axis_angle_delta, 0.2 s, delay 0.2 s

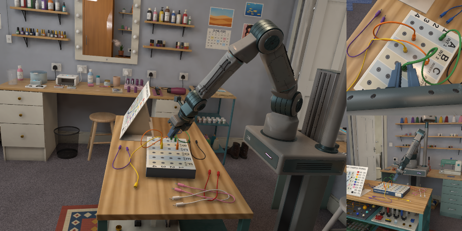R 549 -54 946, 30 -44 -84, -83 -56 -1, 11. Base. Camera 774 1093 1393, -18 -94 -29, -98 16 9

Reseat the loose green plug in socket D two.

position: 0.0 -0.2 -1.7; rotation: -0.81 -0.48 -0.33 4.6; gripper: 0.0
base: 0.0 0.0 0.0
